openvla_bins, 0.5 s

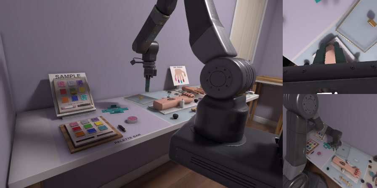R 33 -28 851, -5 96 26, 0 -26 96, 20. Base. Camera 318, 5 -96 -27

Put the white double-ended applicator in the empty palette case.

180 113 207 131 68 111 46 128 128 128
